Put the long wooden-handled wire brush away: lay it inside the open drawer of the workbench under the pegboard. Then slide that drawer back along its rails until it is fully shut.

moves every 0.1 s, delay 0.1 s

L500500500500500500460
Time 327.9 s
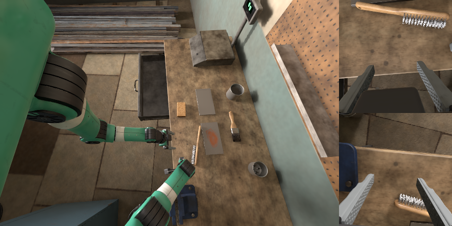C569 R518717246500600500493500600080e488613215 L508717286548588503507500400080e429627280

R507499507505506498500 L503495502499500498460
R517495516514516494500 L507488506499500496460
R522490519523531495500 L512478510498500492460
R521484515529545498500 L516469515497500489460
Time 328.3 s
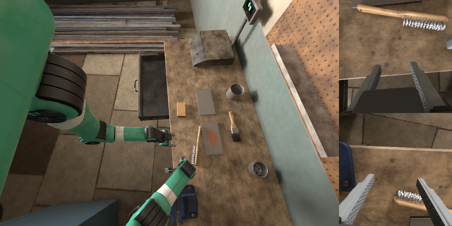C569 R521717249503600507501493600080e487614214 L509715286550587502507499400047e429627280

R514481506531555506500 L516462519496499487460
R505481499532560514500 L515457523497499485500
R501481496533561520500 L513454526498498484500
R501480495535561522500 L509453529500498484500
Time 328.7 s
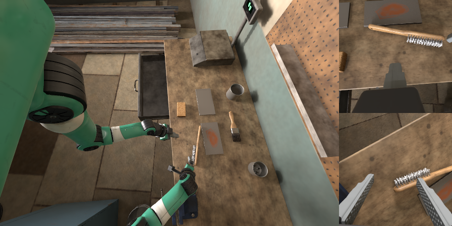C569 R525712251509594534554467578080e478623200 L514704292560580499507494400000e426626274

R505478495537560524500 L505454531502497484500
R509475495539559524500 L502457531504497485500
R511474493539555524500 L499462529505497487500
R512475491538550524500 L497467527506497489500
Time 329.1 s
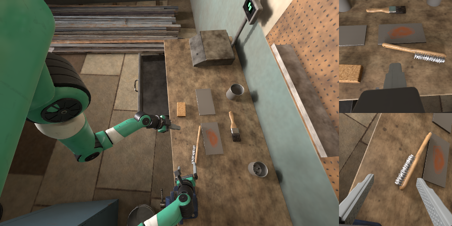C569 R526705249518578560593467516080e469628189 L516690301572569502508494401000e427625265

R510477490534542522500 L495473524506496491500
R509481490530533518500 L495478521505496493500
R506486492522523513500 L496484515504497495500
hold
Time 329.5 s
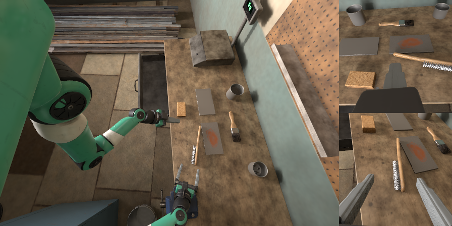C569 R529698247531560574594493466080e461629184 L514681308578561508512499401000e429624259

hold
R501499499502503501500 L500499502
hold
hold
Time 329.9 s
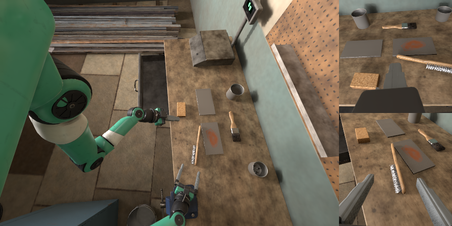C569 R530697246535555576591500458080e460629183 L514680309579560510512500401000e430623257

hold
B504502505
B515509518
R501499501 B528518535
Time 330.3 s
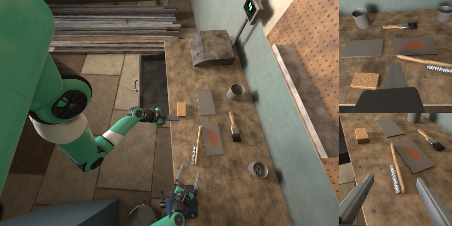C569 R530697245535555575590500457080e459629183 L514680309579560510512500401000e430623257

B540527549
B547531558
B548532559
B543528553
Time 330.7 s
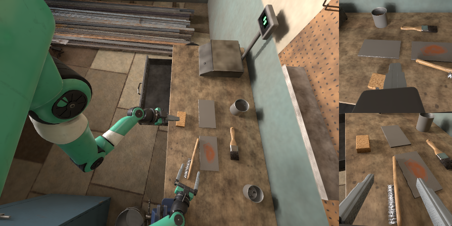C569 R530697246536555575590500457080e459629183 L514680310580560510512500401000e430623257

B532521541
B518512524
hold
hold
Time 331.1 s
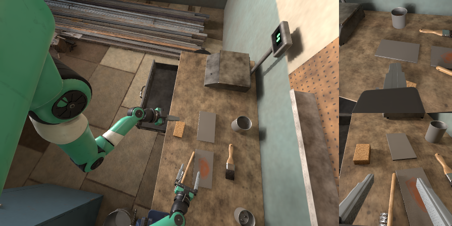C569 R530697246536555575591500458080e459629183 L514680310580560510512500401000e430624257

hold
hold
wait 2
R500504500e500504500 L500504500e500504500
R500511500e500511500 L500511500e500511500
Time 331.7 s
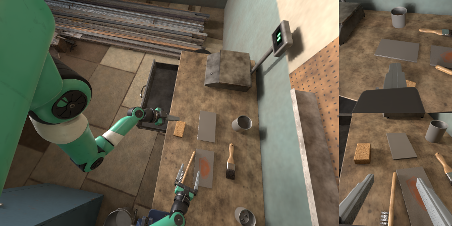C569 R530697246535555575591500457080e459629183 L514680310579560510512500401000e430623258

R500521500e501520500 L500521500e500520500
R500530500e502526501 L500530500e501527501
R500535500e504529501 L500535500e501530501
R500534500e503530501 L500534500e501530501
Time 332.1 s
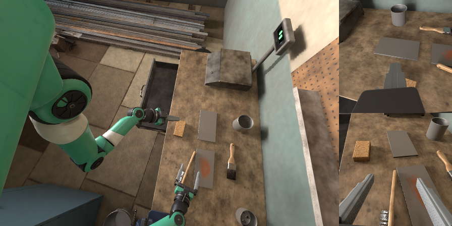C569 R530697246535555575591500458080e460629183 L514680310579560510512500401000e430623258

R500533500e502529501 L500532500e501530501
R500530500e500529500 L500529500e500529500
R500529500e500529500 L500529500e500529500
R500528500e499529500 L500528500e500529500
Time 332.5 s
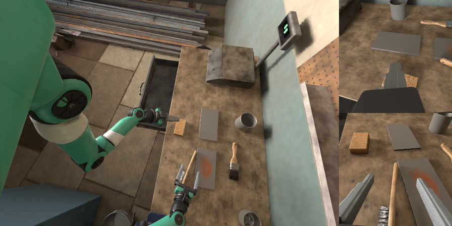C569 R530698246535555575591500458080e461630184 L514682310579560510512500401000e431625258

R500528500e499529500 L500528500e500529500
R500524500e496530499 L500524500e499529499
R500517500e495524499 L500517500e499523498
hold
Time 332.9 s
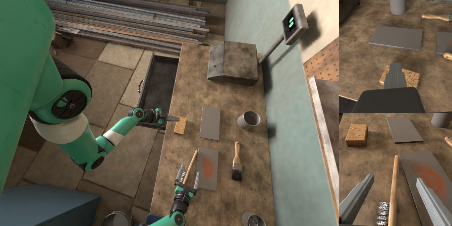C569 R530698246535555575591500458080e460630184 L514681310579560510512500401000e431625258

hold
hold
L500501500
hold
hold
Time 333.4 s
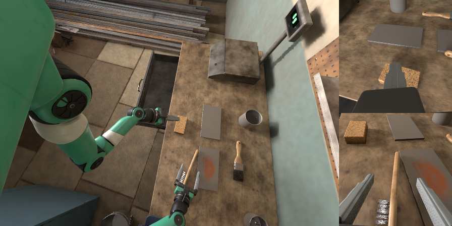C569 R530697246535555575591500457080e459629183 L514680310579560510512500401000e430623258

R503506507498501501460
R506511514497502501500
R508518518496502502500
R508522517
R506522513498501501500
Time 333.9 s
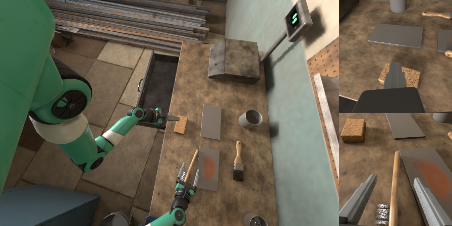C569 R531699249536557574590500456063e462629185 L514680310579560510513500401000e430623258

R504520508
R502513504
hold
hold
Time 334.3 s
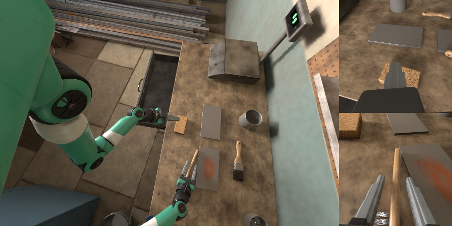C569 R533705252536559573590500456040e470627189 L514680310579560510513500401000e430623258

hold
R500501500
hold
hold
hold
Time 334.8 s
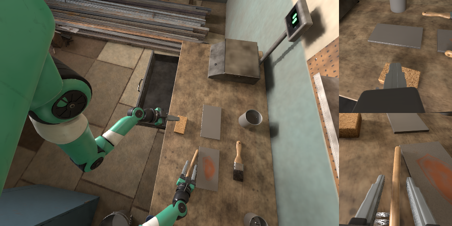C569 R533706252536559572590500455040e471627189 L514680310579560510512500401000e430623258

R500500500500500500460
hold
hold
hold
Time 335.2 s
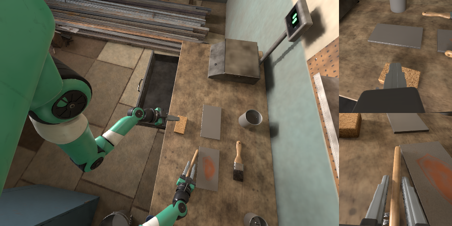C569 R533706252536559572589500455016e471627189 L514680310579560510512500401000e430623258

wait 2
R500498500
R500489501
R501476501500501500500
R502463502500503500500
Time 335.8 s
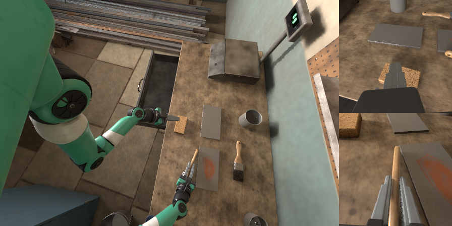C569 R533705252536559572589500455013e470627189 L514680310579560510512500401000e430623258

R505454502500507500500
R507456503500510500500
R510465504500513500500
R510477505500513500500
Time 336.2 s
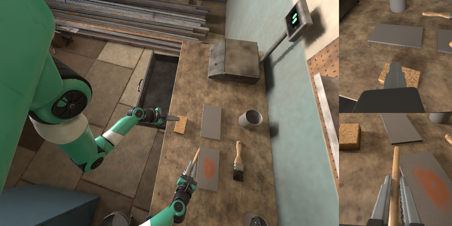C569 R534694253540559570587500451013e461629185 L514680310579560510512500401000e430623258

R509487505501511500500
R506493503501508500500
hold
hold
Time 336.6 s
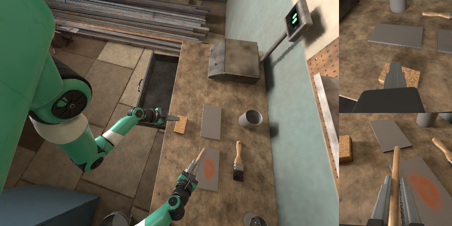C569 R536688254547559565581500442013e458629184 L514680310579560510512500401000e430623258

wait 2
R500500500
hold
B499504501
B498511504
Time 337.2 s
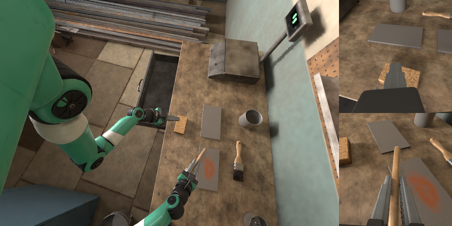C569 R537688254549559564580500439013e458629184 L514680310579560510512500401000e430623258

B497521507
B496530510
B495538513
B494545516
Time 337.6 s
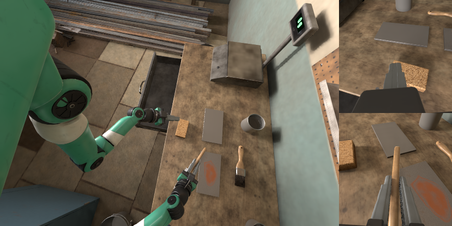C569 R537688254549559564580500439013e458629184 L514680309579560510513500401000e430623258

B493552518
B492558520
B491563522
B490568523
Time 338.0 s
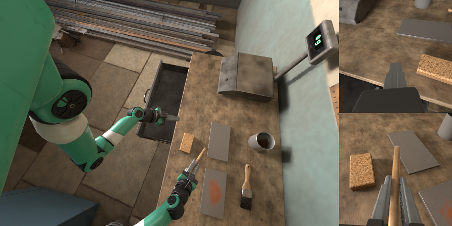C569 R537688254549559564580500440013e458629184 L514680310579560510513500401000e430623258

B489571524
B489574525
B488575526
B488575526
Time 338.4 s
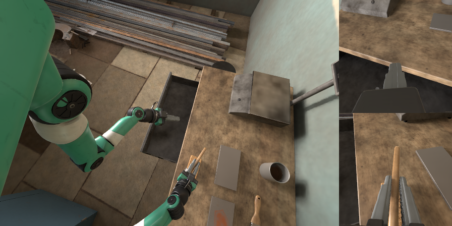C569 R537688254549559564580500439013e458629184 L514680310579560510512500401000e430623258

B489574526
B489573525
B490570524
B490566523
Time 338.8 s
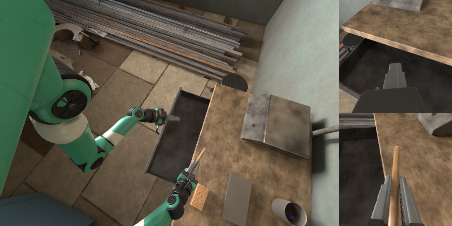C569 R537688254549559564580500439013e458629184 L514680310580560510512500401000e430623258

R500500499 B491561522
B492555519
B493549517
B494542514
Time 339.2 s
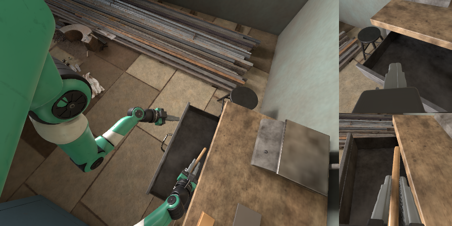C569 R537688254549559564580500439013e458629184 L514680310579560510512500401000e430623257

B495534512
B497525509
B498517506
hold
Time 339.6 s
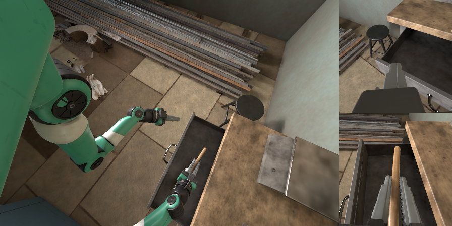C569 R537688254549559564580500439013e458629184 L514680310579560510512500401000e430623257

hold
hold
hold
hold
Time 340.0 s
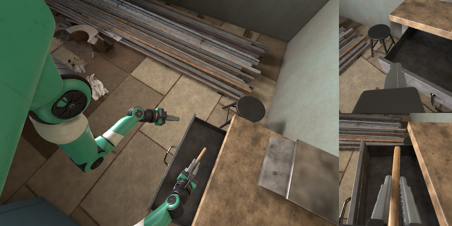C569 R537688254549559564580500439013e458629184 L514680310579560510512500401000e430623258

hold
L500501500
R500504500e500504500 L500504500e500504500
R500509500e500509500 L500509500e500509500
R500516500e500516500 L500515500e500516500
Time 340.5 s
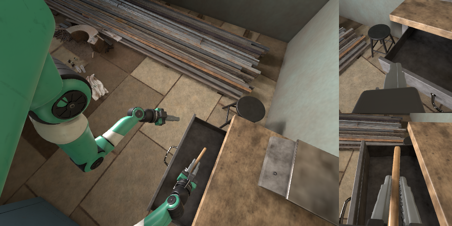C569 R537688254549559564580500439013e458629184 L514680310579560510512500401000e430623258

R500522500e500522500 L500522500e500522500
R500528500e501526500 L500529500e500527501
R500534500e502529501 L500535500e501529502
R500534500e502529501 L500534500e501530501
